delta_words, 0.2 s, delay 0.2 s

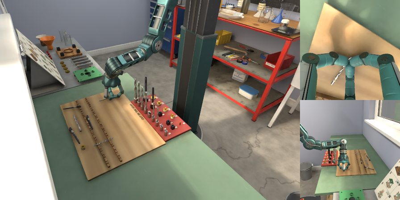R -197 651 887, 0 100 0, 51 0 -86, 3, tips 0 -13 136, 8 4 136, -7 4 136. Base. Camera 657, 1 60 80, 100 -1 0

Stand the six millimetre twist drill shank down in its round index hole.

R up 8 away 1 tipaway 0 close 3t500504498i496498497m505497497 B500500500
